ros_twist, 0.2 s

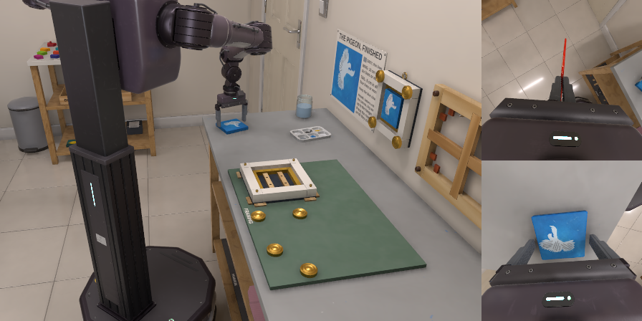R 522 -35 32, 0 0 -100, -90 44 0, 110. L 440 363 197, 41 8 -91, 18 -98 0, 3. Base. Camera -829 -968 725, 74 48 -47, 55 -83 1

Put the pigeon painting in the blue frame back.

right_twist: {linear: {x: 0.001, y: 0.001, z: -0.056}, angular: {x: 0.00, y: 0.00, z: 0.00}}
right_gripper: {position: 0.110}
left_twist: {linear: {x: 0.000, y: 0.000, z: 0.000}, angular: {x: 0.00, y: 0.00, z: 0.00}}
left_gripper: {position: 0.000}
cmd_vel: {linear: {x: 0.000, y: 0.000}, angular: {z: 0.00}}
